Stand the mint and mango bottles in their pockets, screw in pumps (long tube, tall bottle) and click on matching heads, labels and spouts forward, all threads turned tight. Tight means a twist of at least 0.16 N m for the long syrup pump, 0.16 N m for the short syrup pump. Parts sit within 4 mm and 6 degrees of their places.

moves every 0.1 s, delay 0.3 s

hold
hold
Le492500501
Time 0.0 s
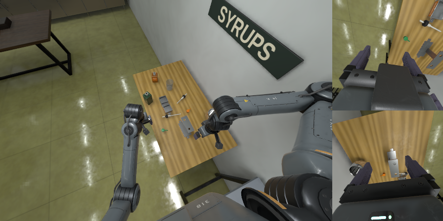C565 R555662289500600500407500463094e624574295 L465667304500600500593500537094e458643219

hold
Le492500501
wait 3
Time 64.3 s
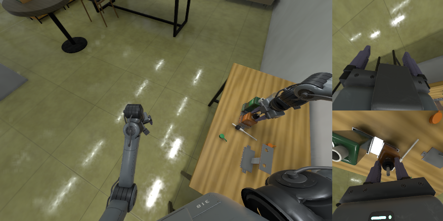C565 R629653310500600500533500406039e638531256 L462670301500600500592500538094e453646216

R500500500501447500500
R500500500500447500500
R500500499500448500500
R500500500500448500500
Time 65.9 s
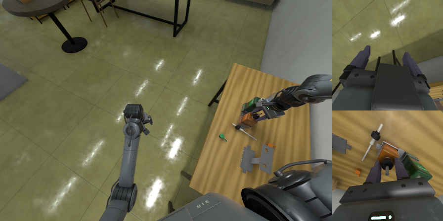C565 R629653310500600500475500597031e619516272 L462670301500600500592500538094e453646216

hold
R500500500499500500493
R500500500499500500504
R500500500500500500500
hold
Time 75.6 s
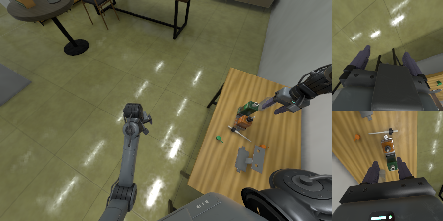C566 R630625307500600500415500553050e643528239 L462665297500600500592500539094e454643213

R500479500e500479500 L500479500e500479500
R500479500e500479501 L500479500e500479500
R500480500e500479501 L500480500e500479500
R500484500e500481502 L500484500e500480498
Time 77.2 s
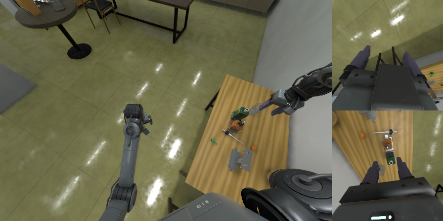C565 R631634310501600499411501545050e646533246 L465669302500600500592500538094e456646217

R490525498498482499500
R490525498498483499500
R490526498497483498500
R489526499497482498500
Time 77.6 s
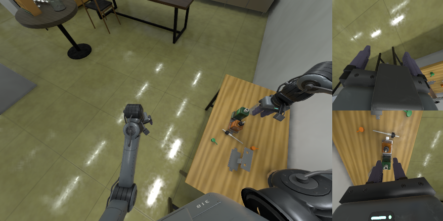C565 R627643310504600497403505523031e646537252 L465669302500600500592500538094e457646217

R490525499497483499500
R490525499497483499500
R490525499497483499500
R490525499497483499500
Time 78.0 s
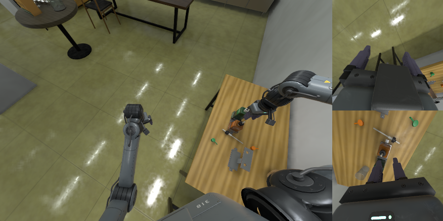C565 R622656309508600494401508493031e647548260 L465669302500600500592500538094e456646217

R490525499497483500500
R490525498497482500500
R490525499497482499500
R490525499496483499500
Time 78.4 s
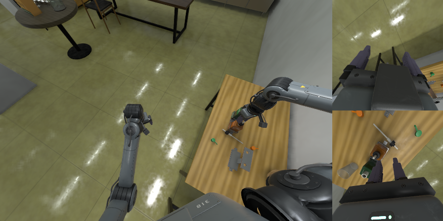C565 R618667309511599492406508467031e646560266 L465669302500600500592500538094e457646217

R490525498496483500500
R490525499496483500500
R490525499496483499500
R490525499496484500500
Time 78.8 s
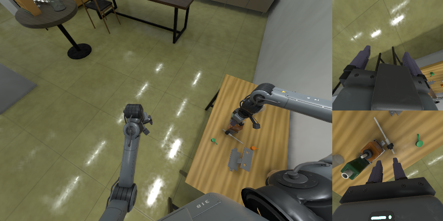C565 R614679308514598489418505443031e645573270 L465669302500600500592500538094e456646217

R494526498497488500500
R498525498498492500500
R500519498
R501512499
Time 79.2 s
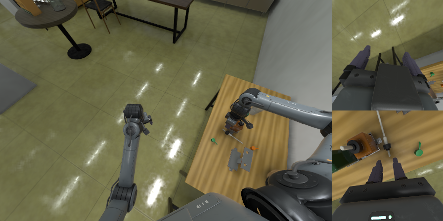C565 R609690308517598487435501424031e641586272 L465669302500600500592500538094e457646217

R501506500
R501502500
hold
hold
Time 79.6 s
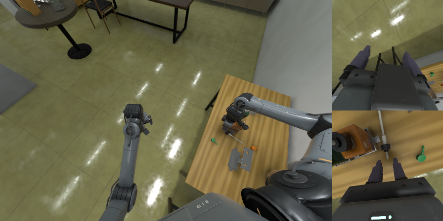C565 R609697307517598487439500421031e640590272 L465669302500600500592500538094e457646217

hold
R501509499
R502519498
R503523497500499500500
R503523497500499500476
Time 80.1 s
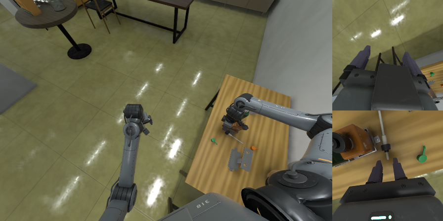C565 R610698307517598487439500421031e640590272 L465669302500600500592500538094e457646217

R503519498
R502514499
R501507500
hold
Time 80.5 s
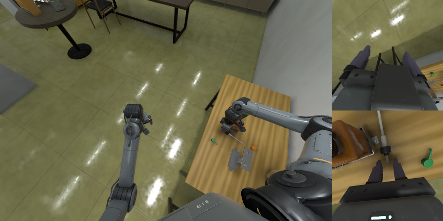C565 R611707306517598487439500421031e638595272 L465669302500600500592500538094e457646217

hold
hold
hold
R500486500500500500497
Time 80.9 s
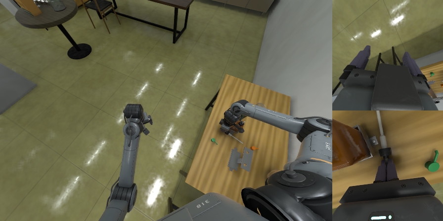C565 R611711306518598487439500421007e638597272 L465669302500600500592500538094e457646217

R500470500501500500500
R503457502502501501500
R504451503504503502500
R506448506507505503500
R508450508510506504505
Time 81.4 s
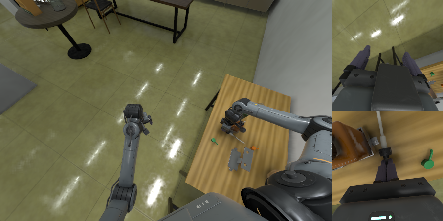C565 R611704306517598488439501421007e640593272 L465669302500600500592500538094e457646217

R509457510512507505500
R510465511514508506500
R511472512515509507500
R511476512515509507500
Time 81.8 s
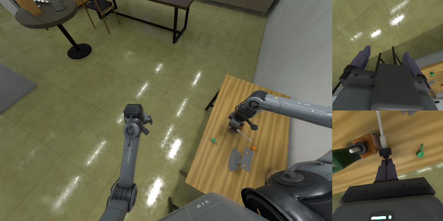C565 R614682308513599497434507425006e646569268 L465669302500600500592500538094e457646217

R511477513515509507500
R512477512516509507500
R512477512516509506500
R512477512515509506500
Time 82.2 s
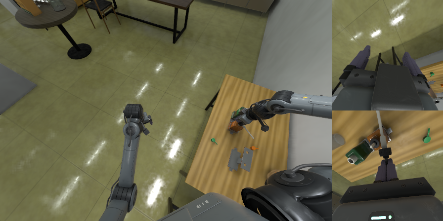C565 R619668314504598520423516439006e645540259 L465669302500600500592500538094e457646217

R512476513515509506500
R512476512515509506500
R512476511515509506500
R512476511516509506500
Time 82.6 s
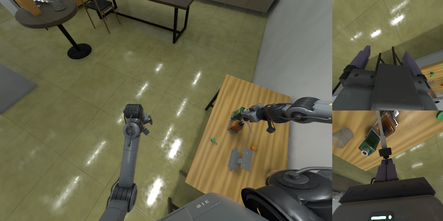C565 R623659318500592539414520452006e644532253 L465669302500600500592500538094e457646217

R513476512516509506500
R513476512515509506500
R513475512515509507500
R513475511515509506500
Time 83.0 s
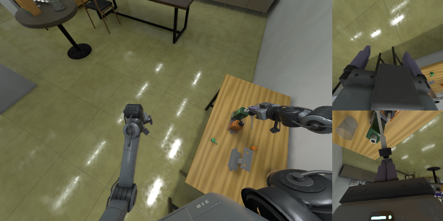C565 R629648323499580560407521470006e644528244 L465669302500600500592500538094e457646217

R514475510516509506500
R513475510516509506500
R514475510515509506500
R514476510515509506500
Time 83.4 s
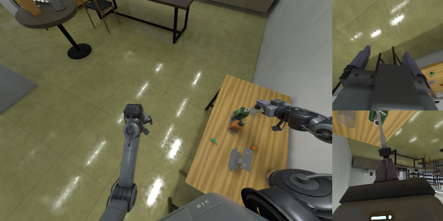C565 R635637328501564576402517488006e644527237 L465669302500600500592500538094e457646217

R514482510515509506500
R512491509514508505500
R508508507510505504500
R505522504506503502500
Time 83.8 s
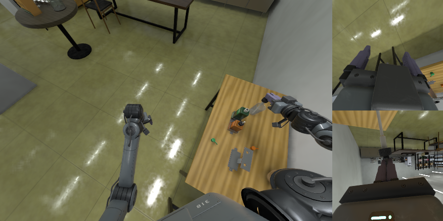C565 R641625333509543590400507506006e647533231 L465669302500600500592500538094e457646217

R502521501
R500514500
R500507500
hold
